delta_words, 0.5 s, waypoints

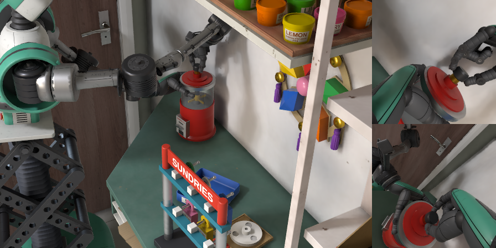R 37 878 1607, 1 100 2, -54 -1 84, 15, tips 16 27 124, 16 68 125, 6 45 63, -10 42 56, -22 42 51. L 33 957 1606, 95 17 -25, -25 0 -97, 96, tips 14 14 122, 21 -112 120, 4 -110 124, -13 -110 121, -28 -104 102. Base. Camera 1147, 0 57 82, 100 0 0

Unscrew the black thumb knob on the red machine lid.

R left 1 up 2 cw 51 tipleft 1 open 6t500495500i500503500m500500501r500500501l501500500 L right 0 tipaway 0 close 1t497475504i501506502m501517502r501512503l501505502 B500500500
